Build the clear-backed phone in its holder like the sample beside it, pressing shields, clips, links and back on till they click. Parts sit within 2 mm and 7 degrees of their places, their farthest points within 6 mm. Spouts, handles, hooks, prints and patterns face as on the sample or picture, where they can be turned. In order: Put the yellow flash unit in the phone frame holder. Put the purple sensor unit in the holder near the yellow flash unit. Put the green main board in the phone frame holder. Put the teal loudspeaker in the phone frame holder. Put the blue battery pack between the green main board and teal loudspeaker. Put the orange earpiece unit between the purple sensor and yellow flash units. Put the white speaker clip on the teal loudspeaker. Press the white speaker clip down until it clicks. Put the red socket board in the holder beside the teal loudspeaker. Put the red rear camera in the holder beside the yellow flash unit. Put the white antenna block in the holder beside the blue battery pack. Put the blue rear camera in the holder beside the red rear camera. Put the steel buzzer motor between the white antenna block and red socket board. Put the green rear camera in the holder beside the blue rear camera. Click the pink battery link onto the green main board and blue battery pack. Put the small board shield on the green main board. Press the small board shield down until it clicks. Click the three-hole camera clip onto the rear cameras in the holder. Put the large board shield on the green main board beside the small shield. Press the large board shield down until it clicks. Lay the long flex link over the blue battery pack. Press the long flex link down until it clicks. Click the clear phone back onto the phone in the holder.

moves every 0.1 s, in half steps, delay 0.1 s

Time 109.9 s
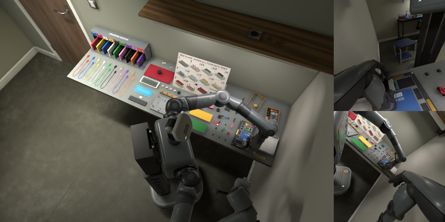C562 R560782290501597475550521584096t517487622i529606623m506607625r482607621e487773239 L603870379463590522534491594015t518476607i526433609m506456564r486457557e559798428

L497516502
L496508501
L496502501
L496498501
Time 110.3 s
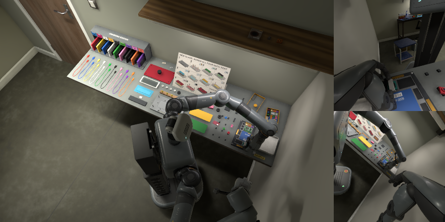C562 R560782290501597475550521584096t517487622i529606623m506607625r482607621e487773239 L603870379463590522534491594015t517476607i526433609m506455563r486457557e559798428

L497498502
L498500501
hold
hold
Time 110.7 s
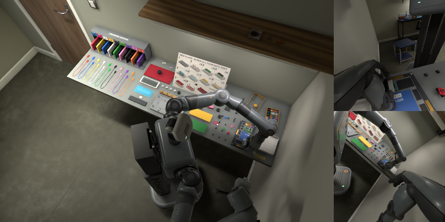C562 R560782290500597475550521584096t517487622i529606623m506607625r482607621e487773239 L603869379463590522534492594015t516476608i526434609m506455563r486457557e559797429

Lt502493497i500507497
Lt500500499i500500501
Lt500501500i500499500
Lt500502500i500498500
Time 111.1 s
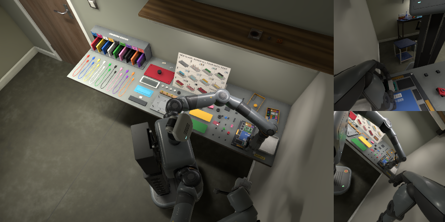C562 R560782290500597475550521584096t517487622i529606623m506607625r482607621e487773239 L603869379463590522534492594015t516476608i526434610m506455563r486457557e559797429

Lt500503500i500497499
Lt500503500i500497500
Lt500501500i500497500m500501503r500501502
Lt501500500m500501507r500502506
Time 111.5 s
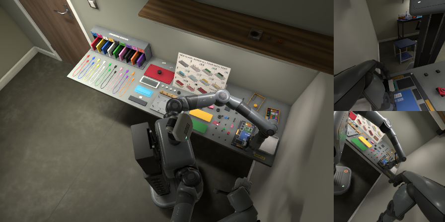C562 R561782290500597475550521584096t517487622i529606623m506607625r482607621e487773239 L603869379463590522534492594020t516479608i526431609m506455563r486457557e559797429

Lm500502507r500503507
Lm500500506r500501506
Lm500500505r500500504
hold
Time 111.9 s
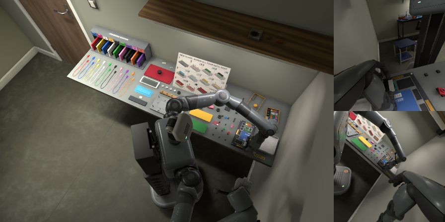C562 R561782290500597475550521584096t517487622i529606623m506607625r482607621e487773239 L603869379463590522534492594019t517479608i526429609m506457572r487460564e559797429

hold
Lt500495500i499505500m500499501r500500501
hold
Li499505500
Lt500502500i500501500
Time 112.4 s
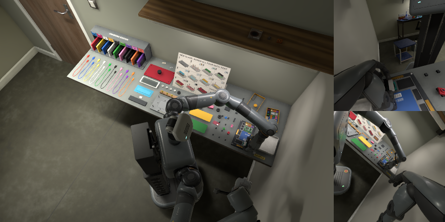C562 R561782290500597475550521584096t517487622i529606623m506607625r482607621e487773239 L603869379463590522534492594015t517476608i526432609m506456575r487459566e559797429

Lt501499499i500503499m500500499r500500499
Lt501497498i500504498m500500497r500500497
Li500503498
Lt500496499i500504499m500500497r500500497
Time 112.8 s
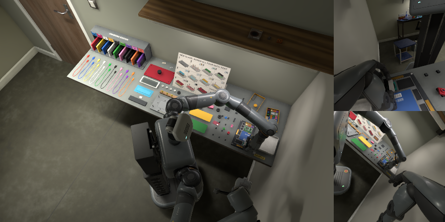C562 R561782290500597475550521584096t517487622i529606623m506607625r482607621e487773239 L603869379463590522534492594015t517476608i526434609m506456574r487459565e559797429

Lt500497499m500500497r500500497
Lt500498499i500503499m500500497r500500497
Li500504499m500500497r500499498
L500504500t500495499i499506498
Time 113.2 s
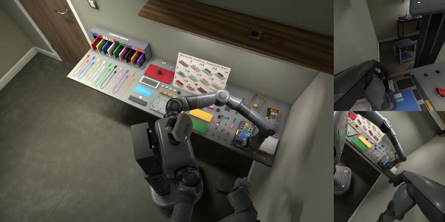C562 R560782290500597475550521584096t517487622i529606623m506607625r482607621e487773239 L603869379463590522534492594015t517475608i526433609m506456570r487459561e559797429

L500506500t500493498i499508497r500499499
L498510501i499509496
L498516501t501492497m500500499
L498522501t501491497i499510496
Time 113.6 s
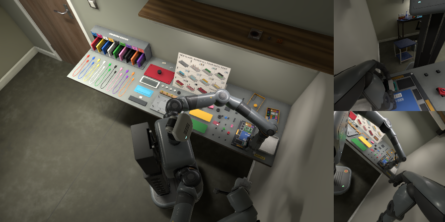C562 R560782290501597475550521584096t517487622i529606623m506607625r482607621e487773239 L603869379463590522534492594014t517475608i526433609m506456568r487458560e559797429

L497528500r500500499e500508493
L496530501
L496530501t501490498i499512495m500500499r500500499
L496524501
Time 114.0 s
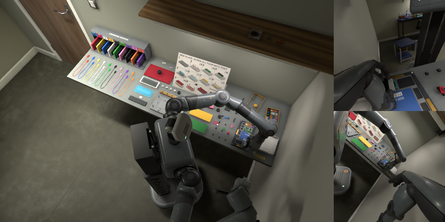C562 R560782290501597475550521584096t517487622i529606623m506607625r482607621e487772239 L604870379464591522534491594015t518475606i526432609m506456567r487458559e559797428

L496516501t500489498i499514494m500500498r500500499
L496506501
L496500501t501488498i499515494r500499499
L496496501t501487497r500499499
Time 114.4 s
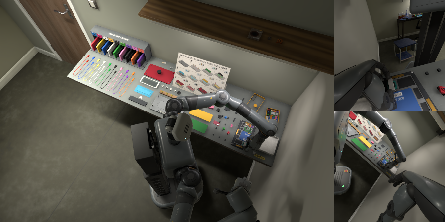C562 R560782290501597475550521584096t517487622i529606623m506607625r482607621e487772239 L604870379463590522534491594015t517475606i526432609m506456565r487458558e559797428

hold
Lt503486495i499514493m500499499r500500499
hold
hold
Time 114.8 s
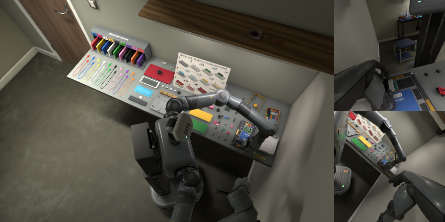C562 R561782290500597475550521584096t517487622i529606623m506607625r482607621e487772239 L603869379463590522534492594015t516475608i526433609m506455564r486457557e559797429

Lt502493498i500508497
Lt499500500i500501500m500501501
Lt500501500i500499500
Lt500502500i500498500
Lt500503500i500497500
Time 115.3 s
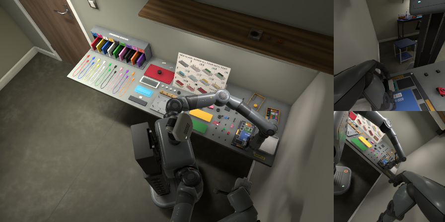C562 R560782290500597475550521584096t517487622i529606623m506607625r482607621e487772239 L603869379463590522534492594015t516476608i526433610m506456565r486457557e559797429

Lt500503500i500497500
Lt500503500
hold
hold
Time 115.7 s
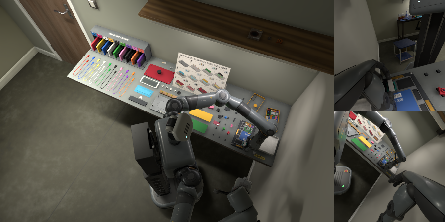C562 R561782290500597475550521584096t517487622i529606623m506607625r482607621e487772239 L603870379463590522534492594020t516479608i526430610m506456565r486457557e559797429

hold
Lt502497500i500504499m500500510r500502510
Lt501495500i499506499
Lt501495500m500500508
Li500502500
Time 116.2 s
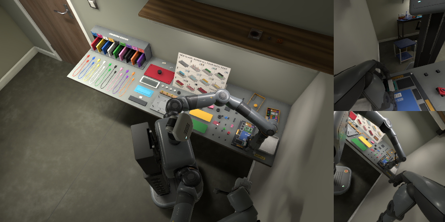C562 R561782290500597475550521584096t517487622i529606623m506607625r482607621e487772239 L603870379463590522534492594017t517478608i526433609m506456572r487460564e559797429

Lt501500499i500501499
Lt501498499i500503499m500500497r500500497
hold
Lt500497499i500504499m500500497r500500497
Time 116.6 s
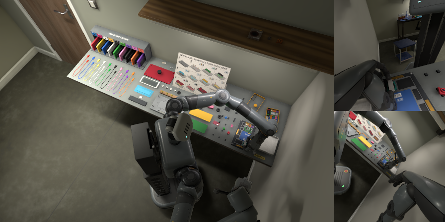C562 R561782290500597475550521584096t517487622i529606623m506607625r482607621e487772239 L603870379463590522534492594016t517477607i526434609m506456574r487459566e559797429

Lm500500497r500500497
Li500505498m500500497r500500497
Lm500500497r500500497
Lt500496499i499506498m500500497r500500497
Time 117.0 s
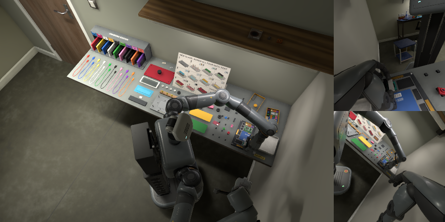C562 R560782290500597475550521584096t517487622i529606623m506607625r482607621e487772239 L603869379463590522534492594015t517476608i526433609m506456570r487459562e559797429

L500504500t500495498i499508497r500499498
L500508500t500494498
L500514500i499509496r500499500
L498522501t500493498
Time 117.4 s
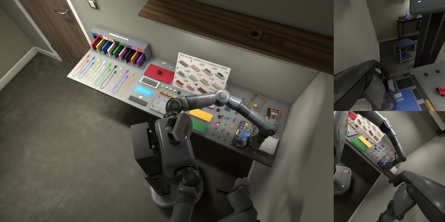C562 R560782290501597475550521584096t517487622i529606623m506607625r482607621e487772239 L603870379463590522534492594015t517476608i526433609m506456567r487459559e559797429

L498530501
L497536500t500491498i499511496m500500499
L497536500
Lt500490498i499512495r500500499
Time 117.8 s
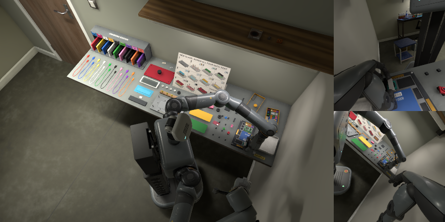C562 R560782290501597475550521584096t517487622i529606623m506607625r482607621e487772239 L603870379463591522534491594015t519476606i526433609m506456567r487458559e559798428

L496526501
L496516501t499489498i499514494m500499499
L497506500e498494504
L497498500
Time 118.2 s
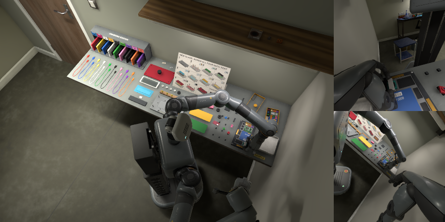C562 R560782290501597475550521584096t517487622i529606623m506607625r482607621e487772239 L603870379464590522534491593015t519476606i526432609m506456566r487458558e559798428

L497498500t500487497i499515494m500500498r500499499
hold
L497502500
hold
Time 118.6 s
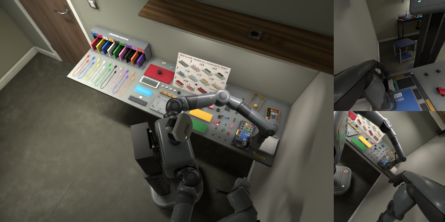C562 R560782290500597475550521584096t517487622i529606623m506607625r482607621e487772239 L603870379463590522534492594015t517476608i526433609m506455564r486457558e559797428

hold
Lt502490497i499511495r500500499
Lt501496499i500504499r500500499
Lt500501500i500499500r500500501
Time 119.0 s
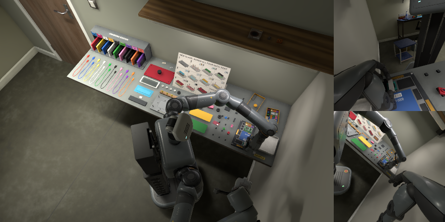C562 R560782290500597475550521584096t517487622i529606623m506607625r482607621e487772239 L603869379463590522534492594015t517476608i526434609m506455564r486457557e559797428

Lt500502500r500500501
Lt500503500i500497500
Lt500503500i500497500
L500502500
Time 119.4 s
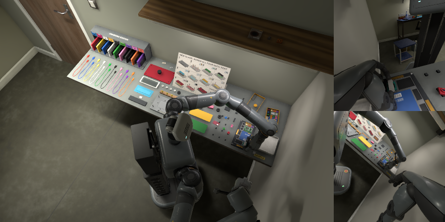C562 R560782290500597475550521584096t517487622i529606623m506607625r482607621e487772239 L603870379463590522534492594017t517478608i526432609m506455564r486457558e559797429

hold
Lt499502500
hold
Lt499501501
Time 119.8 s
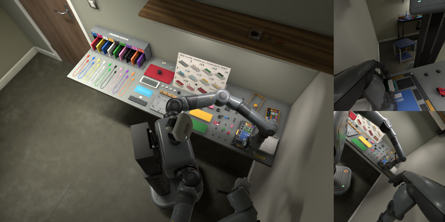C562 R560782290500597475550521584096t517487622i529606623m506607625r482607621e487772239 L603870379463590522534492594021t517480607i526430609m506455564r486457558e559797428

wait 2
L500488500499500498500
L499476498495500496500
L496472495489500491500t500499500i500499500m500501503r500501502
L493476493484500485500m500501507r500501505
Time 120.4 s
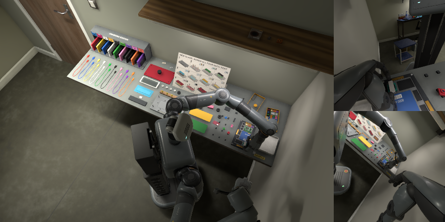C562 R561782290500597475550521584096t517487622i529606623m506607625r482607621e487772239 L603867379464591520534493594021t516480608i526430609m506455564r486457558e559795430

L490484493479498481500t501498500m500502507r500501505
L489494491475498479500t501499499m500500506r500501505
L489500491474500477500m500499505r500501504e475498558
L490500490474500477500r500501503e476498552
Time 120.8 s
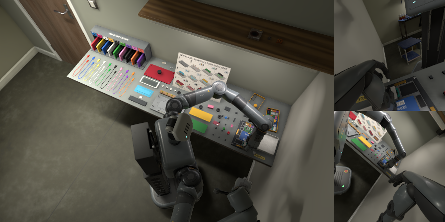C562 R560782290500597475550521584096t517487622i529606623m506607625r482607621e487772239 L602864377477597506533502594019t517479608i526429609m506457571r487459563e554793442

L491502491478498479500
L493506493480498482500m500500501r500500501
L494510495486500488500r500500501
L496510498494500495500
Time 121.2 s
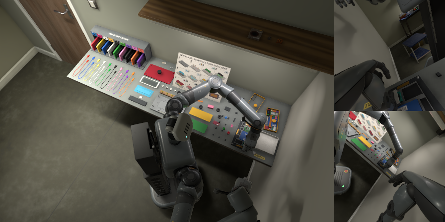C562 R560782290500597475550521584096t517487622i529606623m506607625r482607621e487772239 L600865374492599490534512593019t517478607i526429609m506456574r487460566e549793452

L499510498
L500512500
L500516500
L501518502499500498500
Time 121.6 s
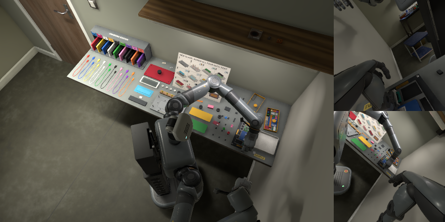C562 R561782290500597475550521584096t517487622i529606623m506607625r482607621e487772239 L600867374495599487534514593019t517478607i526429609m506456575r487460567e548795453

L500524500
L497530500
L499530498
L498528497
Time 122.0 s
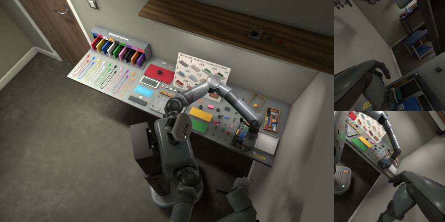C562 R560782290501597475550521584096t517487622i529606623m506607625r482607621e487772239 L600868374497599487534513593018t518477605i526429609m506456575r487460567e548796453

L496516495498502504500t498502504
L496506495e500498500
L498492497t498503504
R502500499 L498484497t498503504
